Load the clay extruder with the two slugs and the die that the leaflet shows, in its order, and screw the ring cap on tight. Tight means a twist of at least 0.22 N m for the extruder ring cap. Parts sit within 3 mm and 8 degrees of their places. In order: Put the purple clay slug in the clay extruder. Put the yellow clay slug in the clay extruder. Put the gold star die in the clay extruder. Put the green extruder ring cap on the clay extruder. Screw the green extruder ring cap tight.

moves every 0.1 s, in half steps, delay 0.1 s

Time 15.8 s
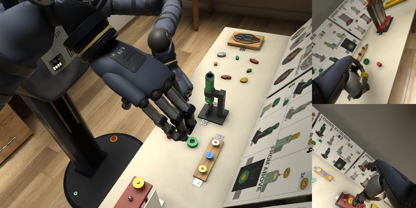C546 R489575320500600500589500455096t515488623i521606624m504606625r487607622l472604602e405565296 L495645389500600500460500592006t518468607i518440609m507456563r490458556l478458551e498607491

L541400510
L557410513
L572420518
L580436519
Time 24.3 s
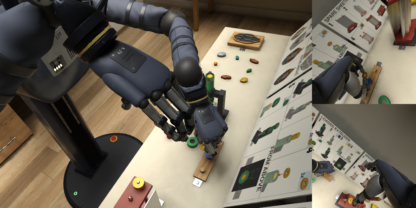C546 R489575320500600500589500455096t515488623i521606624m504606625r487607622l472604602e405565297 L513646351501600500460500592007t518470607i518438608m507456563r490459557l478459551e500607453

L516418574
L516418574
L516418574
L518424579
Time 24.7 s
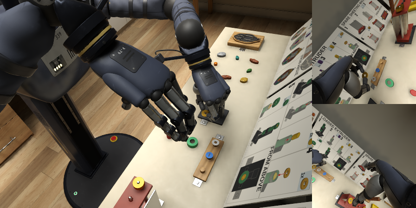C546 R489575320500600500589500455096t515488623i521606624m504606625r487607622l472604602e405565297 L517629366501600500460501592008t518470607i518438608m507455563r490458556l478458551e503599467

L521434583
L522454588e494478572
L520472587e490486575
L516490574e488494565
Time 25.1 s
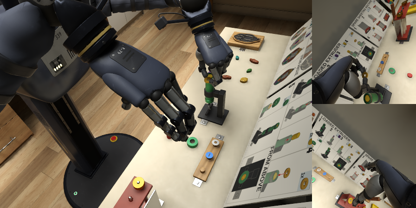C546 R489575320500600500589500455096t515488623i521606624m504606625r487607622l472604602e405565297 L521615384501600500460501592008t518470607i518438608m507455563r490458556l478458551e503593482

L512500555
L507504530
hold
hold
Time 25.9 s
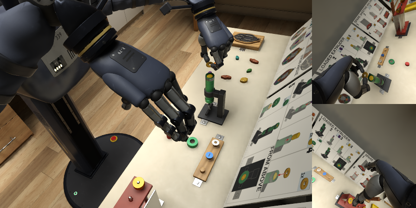C546 R489575320500600500589500455096t515488623i521606624m504606625r487607622l472604602e405566297 L524615396500600500460500592008t518470607i518438608m507455563r490458556l478458551e501593493

L502540500
L502538500
L500530500
L498520500
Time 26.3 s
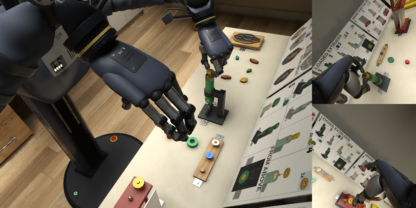C546 R489575320500600500589500455096t515488623i521606624m504606625r487607622l472604602e405566297 L524622397500600500460500592008t518470607i518438608m507455563r490458556l478458551e500596494

hold
hold
Lt499497498i501505498r500499500
Lt499499499i500502499
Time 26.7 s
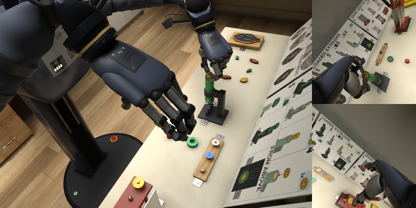C546 R489575320500600500589500455096t515488623i521606624m504606625r487607622l472604602e405566297 L524625396500600500460500592008t518470607i518438608m507455563r490458556l478458551e500597495

Lt500501500i500499500r500501500
Lt500503500i500498500r500501500
Lt500504501i499496500
Lt500505500i499495500
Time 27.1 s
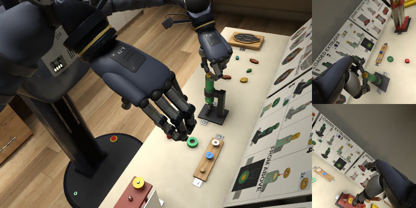C546 R489575320500600500589500455096t515488623i521606624m504606625r487607622l472604602e405566297 L524625397500600500460500592009t518471607i518438608m507455563r490458556l478458551e500597495

Lt499510501i498486500m500501505r500500503l500501504
Li498487500m500502507r500501504l500501503
Lt499505499i499492499m500502507r500501507l501502505
Li500499499m500500506l500500503
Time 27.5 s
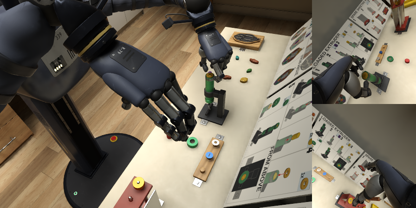C546 R489575320500600500589500455096t515488623i521606624m504606625r487607622l472604602e405566297 L524625396500600500460500592025t517481608i516425608m507457567r490459559l478459553e500598495

Li500501500m500499504r500501504l500499503
Lm500499503r500500502l500500502
Lr500500502l501501503
hold
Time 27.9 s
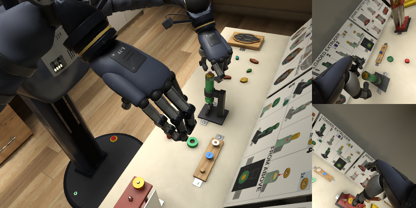C546 R489575320500600500589500455096t515488623i521606624m504606625r487607622l472604602e405566297 L524625396500600500460500592027t517482607i516424608m507457574r490460565l478460558e500598495

L500498500
L497484495500492500500
L490472486500484500500
L477474461500478500500
L463490438500472500500
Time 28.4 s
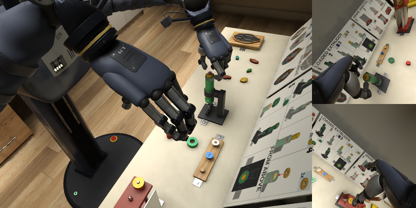C546 R489575320500600500589500455096t515488623i521606624m504606625r487607622l472604602e405566297 L523622395500600500455500589027t517482607i516424608m507457574r490460566l479461559e501596493

L457512429500468500500
L458536431500466500500
L464558442500468500500e504518436
L472576454500468500500
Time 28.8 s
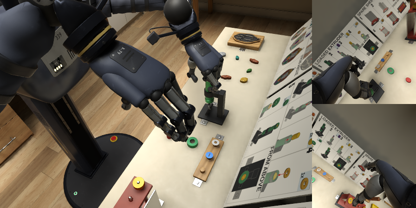C546 R489575320500600500589500455096t515488623i521606624m504606625r487607622l472604602e405566297 L515624381500600500436500577027t517482607i516424608m507457574r490460566l479461559e503597479

L475584461500468500500
L476586463500468500500
L478580465500470500500
L481572470500474498500
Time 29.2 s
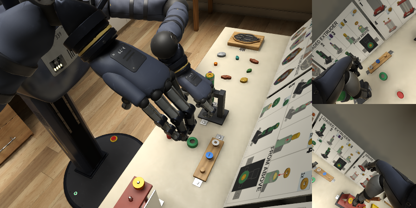C546 R489575320500600500589500455096t515488623i521606624m504606625r487607622l472604602e405565297 L509641372499600500420499560027t517482607i516424608m507457574r490460566l479461559e502605467

L484556475500480498500
L487542481500484500500e490520468
L492524490500490500500e495508483
hold
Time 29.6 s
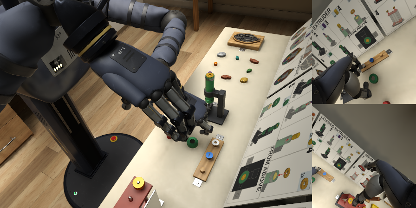C546 R489575320500600500589500455096t515488623i521606624m504606625r487607622l472604602e405565297 L506654366500600500411500546027t517482607i516424608m507457574r490460566l479461559e499612458

L500500500
hold
L500502500
L500520500
L500540500
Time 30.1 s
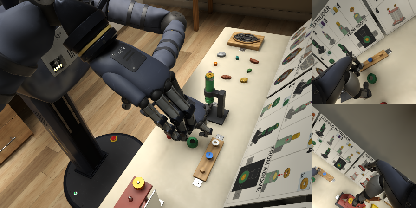C546 R489575320500600500589500455096t515488623i521606624m504606625r487607622l472604602e405565297 L505655366500600500411500545027t517482607i516424608m507457574r490460566l479461559e499612457

L500550502
L500552502
L502542500
L500530500
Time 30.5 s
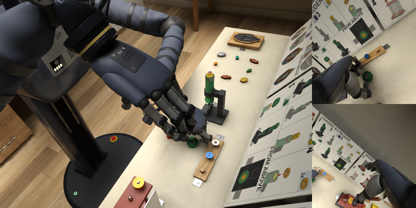C546 R489575320500600500589500455096t515488623i521606624m504606625r487607622l472604602e405565297 L505664366500600500411500545027t517482607i516424608m507457574r490460566l479461559e497617458

L498514500
hold
hold
Lt500496500i500504500
Lt500495500i500505500
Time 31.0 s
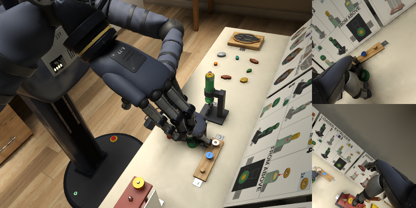C546 R489575320500600500589500455096t515488623i521606624m504606625r487607622l472604602e405565297 L505669366500600500411500545027t517482607i516424608m507457574r490460566l479461559e497619458

Li500505500
Li500505500
Lt500501500i500503500
Lt500499499i501504498m500500499r500500499l500500499
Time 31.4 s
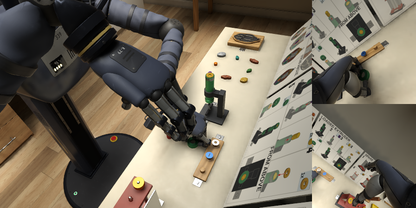C546 R489575320500600500589500455096t515488623i521606624m504606625r487607622l472604602e405565297 L505669366500600500411500545020t516478607i517429608m507457574r490460566l479461559e497619458

Lt500493497i501508496m500500497r500500497l500500497
Lt501488496i502510495
Lt501490497m500500497r500500497l501500497
Lt501488497i502512496m500500497r500500497
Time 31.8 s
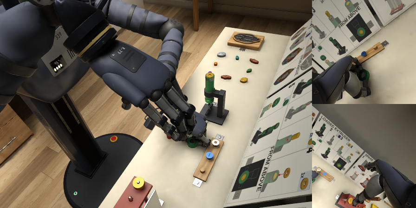C546 R489575320500600500589500455096t515488623i521606624m504606625r487607622l472604602e405565297 L505668366500600500411500545018t516477606i517431607m507457571r490460564l479461557e497619458

Lm500500497l501499498
Lm500500497r500500497l500500498
Lt502488496m500500497l500500498
L500496500m500500497r500500497l500500498
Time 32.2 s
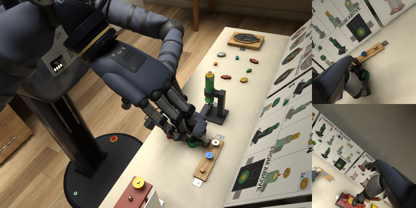C546 R489575320500600500589500455096t515488623i521606624m504606625r487607622l472604602e405565297 L505668366500600500411500545018t516477607i517431607m507456568r491460560l479460554e497619458

L502476502500494500500e507486497
L502452502500488500500m500499498r499499498l500499498e510476492
L505428507500482500500e510470490
L506412511500476500500e510464488
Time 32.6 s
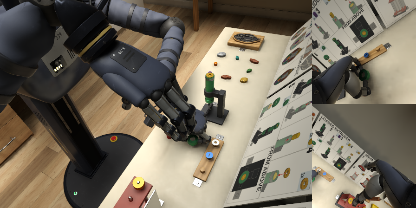C546 R489575320500600500589500455096t515488623i521606624m504606625r487607622l472604602e405566297 L506664367500600500409500541018t517477607i517431608m507456565r490460558l479460552e498616457

L509402516500474500500m500499499r500499499l500499499e511458486
L509400518500474500500e511456486
L512400521500474500500e511452486
L514402525502472500500r500498499e512442490
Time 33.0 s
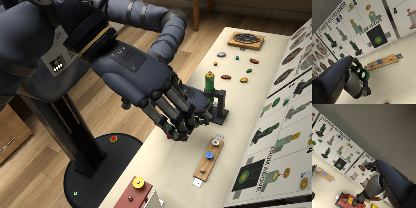C546 R489575320500600500589500455096t515488623i521606624m504606625r487607622l472604602e405565297 L507644370500600499403500524019t517477607i517431608m507455563r490458556l478458551e500608454

L520408534502472500500e516416503
L526414546502472500500e516400521
Re498498500 L534422559500470500500e513396539
L538434568500470500500e507404550
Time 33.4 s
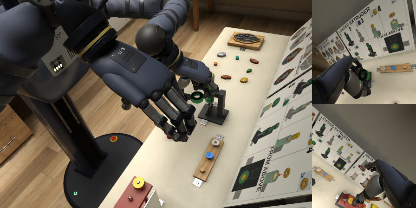C546 R489575320500600500589500455096t515488623i521606624m504606625r487607622l472604602e405565297 L512624377500600500400500503019t517477607i517431608m507455563r490457556l478458550e503591456

L540448571502474502500e500416553
L537458564502478502500e496432552
L531470553500482500500e494448544
L523480541500486500500e493460535
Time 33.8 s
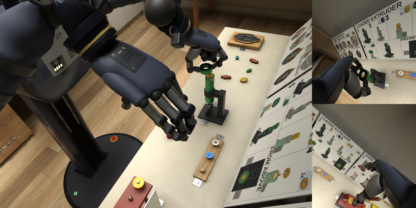C546 R489575320500600500589500455096t515488623i521606624m504606625r487607622l472604602e405565297 L520612391500600500401500483019t517477607i517431608m507455563r490457555l478458550e504574467

L514490525e495476517
hold
hold
hold
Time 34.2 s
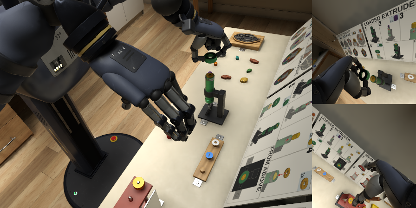C546 R489575320500600500589500455096t515488623i521606624m504606625r487607622l472604602e405565297 L523610397500600500403499477019t517477607i517431608m507455563r490457555l478458550e503568472

L500516500e500498502
L500534500e498492500
L500548500e501504496
L498552500
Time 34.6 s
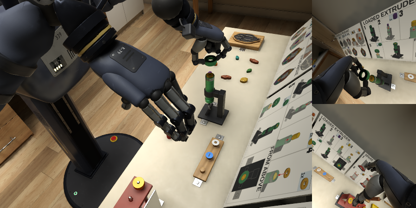C546 R489575320500600500589500455096t515488623i521606624m504606625r487607622l472604602e405565297 L523613397500600500403500477019t517477607i517431608m507455563r490457555l478458550e502567472

L498548500500500500500
L500540500
L500528500
L498520500
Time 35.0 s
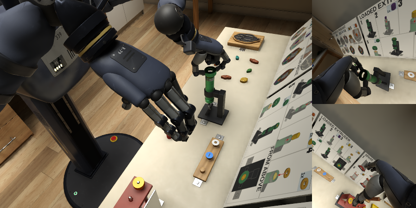C546 R489575320500600500589500455096t515488623i521606624m504606625r487607622l472604602e405565297 L523623397500600500403500477019t517477607i517431608m507455563r490457555l478458550e503572472

L500512502
hold
hold
hold
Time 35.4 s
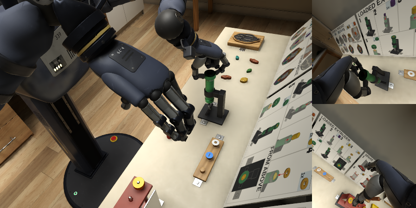C546 R489575320500600500589500455096t515488623i521606624m504606625r487607622l472604602e405565297 L523626397500600500403500477018t517476607i517431608m507455563r490457555l478458550e504573472

L502502498500542500500
L502502498500584500500e494502576
L502502498500602500500
L502502498500604500500
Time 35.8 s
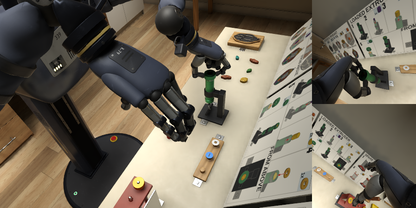C546 R488575320500600500589500455096t515488623i521606624m504606625r487607622l472604602e405565297 L523626397500600500400500506018t517476607i517431608m507455563r490457555l478458550e503573480

L502502498500604500500e484514576
L500502498498602500500e483504560
L500502498498594500500
L500500498498588500500
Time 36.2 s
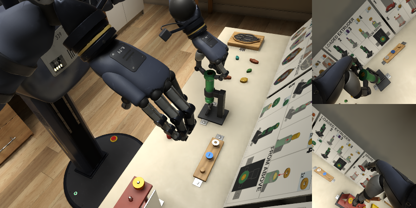C546 R489575320500600500589500455096t515488623i521606624m504606625r487607622l472604602e405565297 L523626397500600501432499573018t517476607i517431607m507455563r490457555l478458550e500575495

L500500498498584500500
L500502498498584500500e506518489
L500502498500584500500
L498500498500592500500
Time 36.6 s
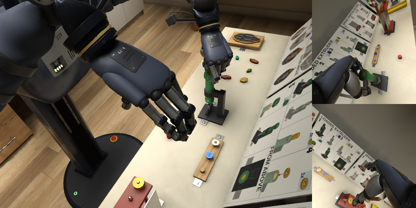C546 R489575320500600500589500455096t515488623i521606624m504606625r487607622l472604602e405565297 L523626396500600500488500599018t517476607i517431608m507455563r490457555l478458550e500579496

Re500502500 L498502498500600500500e519522434
L498502498500604500500
L498500498500604500500
L498500498500604500500e508502396
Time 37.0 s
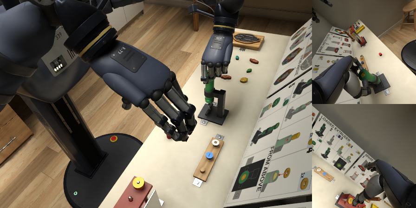C546 R489575320500600500589500455096t515488623i521606624m504606625r487607622l472604602e405565297 L523626396500600501555499583018t518476607i517431608m507455563r490457555l478458550e503584483

L498502500500600500500t500490497i502510497
L498500500500568500500t500496499i501504499
L498500500502526500500t500501500i500499500
L500502502502466498500t499502500i499498500
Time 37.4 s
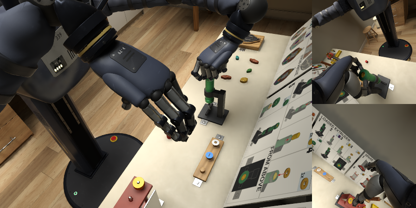C546 R489575320500600500589500455096t515488623i521606624m504606625r487607622l472604602e405565297 L523626395500600499595501532019t518476607i517431608m507455563r490457555l478458550e504584464

L502502502502416498500t499503500i499497500e502502586
L501500504500392500500t499504501i499496500
L501498504500386500500t499504500i499496500m500501504r500501502l500501501e486490615
L502500502500390500500t500502499m500502507r500502506l500502505
